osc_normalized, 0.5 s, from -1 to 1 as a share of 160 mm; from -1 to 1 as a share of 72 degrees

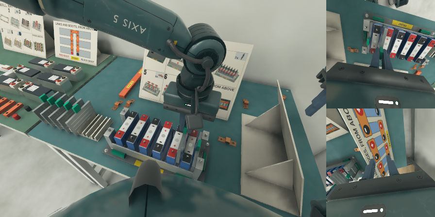R 302 -401 232, 0 0 -100, -49 -87 0, 33. L 326 -86 179, 1 -1 -100, 43 90 -1, 8. Base. Head -5 47. Camera 109 -7 491, 68 -6 -73, -8 -100 0

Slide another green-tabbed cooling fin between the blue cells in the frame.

[0.000, 0.000, 0.000, 0.000, 0.000, 0.000, 0.40, 0.001, -0.001, -0.261, 0.000, 0.000, 0.000, 0.99, 0.000, 0.000, 0.000, 0.000, 0.000]
